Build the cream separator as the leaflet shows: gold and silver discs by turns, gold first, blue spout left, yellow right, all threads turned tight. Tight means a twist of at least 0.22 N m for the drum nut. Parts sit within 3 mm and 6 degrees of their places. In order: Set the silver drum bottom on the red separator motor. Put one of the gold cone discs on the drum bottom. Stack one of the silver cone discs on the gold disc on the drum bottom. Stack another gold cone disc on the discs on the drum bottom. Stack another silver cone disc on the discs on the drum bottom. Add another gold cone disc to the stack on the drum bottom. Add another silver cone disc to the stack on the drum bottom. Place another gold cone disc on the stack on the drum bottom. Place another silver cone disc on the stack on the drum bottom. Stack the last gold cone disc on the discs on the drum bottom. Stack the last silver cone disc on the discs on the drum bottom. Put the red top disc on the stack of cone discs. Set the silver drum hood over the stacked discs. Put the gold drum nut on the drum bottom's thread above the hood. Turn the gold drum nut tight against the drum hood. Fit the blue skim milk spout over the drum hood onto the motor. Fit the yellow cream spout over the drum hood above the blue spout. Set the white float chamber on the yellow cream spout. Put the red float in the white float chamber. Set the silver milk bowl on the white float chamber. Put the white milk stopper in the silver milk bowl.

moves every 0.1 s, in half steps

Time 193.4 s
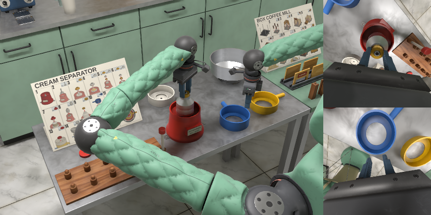C537 R587730554500600500536500593032e709642563 L519710550500600500439500420034e443678452

L500496497500522500500
L500498497500498500500
hold
hold
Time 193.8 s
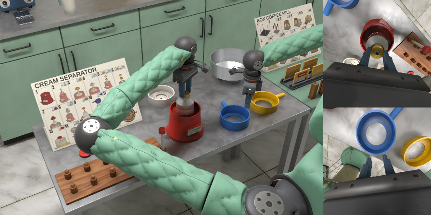C537 R587730554500600500536500593032e709642563 L519710550500600500438500422034e443678452

hold
hold
L500498497500498500512
hold
L500496497500500500500
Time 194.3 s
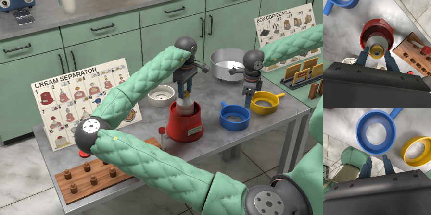C537 R587730554500600500536500593032e709642563 L519711550500600500439500421046e443678452

hold
hold
L501498499
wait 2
R500498497 L500496497
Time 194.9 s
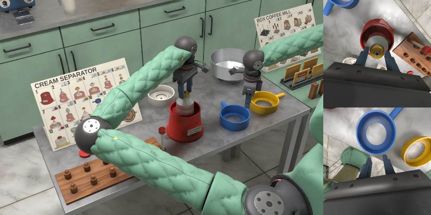C537 R587730554500600500536500593032e709642563 L519711550500600500438500421046e443678452

R492504494 L500486497
R481512488 L497472497
R463524479 L485458495
R448536472 L468452488500500500489
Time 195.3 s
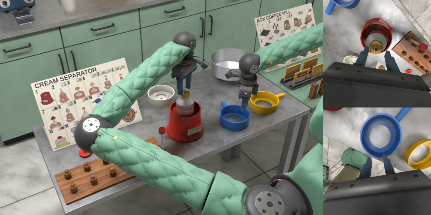C537 R581734552500600500536500593032e703642565 L517704550500600500438500421046e443676452

R440542465e411502523 L438464478
R441540467 L414484470
R456526475 L400506466e468518434
R474518483 L396522464
